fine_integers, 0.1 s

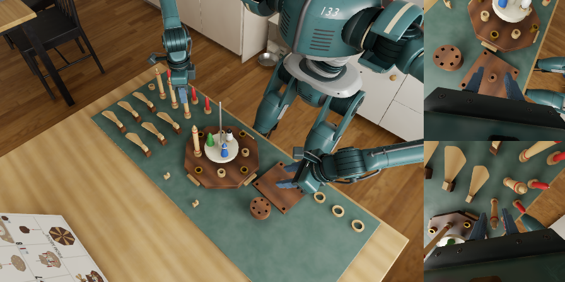R 440 -204 113, 0 1 -100, -70 -72 -1, 34. L 429 210 70, 16 -60 -78, -96 -29 2, 46. Base. Camera 864 421 833, -39 -46 -79, -72 69 -5
43989,-20410,11324,-29033,11830,30,3356,42903,20978,7001,21199,-15681,7196,4593,0,0,0

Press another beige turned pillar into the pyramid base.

43995,-20431,11331,-29027,11835,31,0,42902,20970,7000,21198,-15681,7196,4593,1,0,0
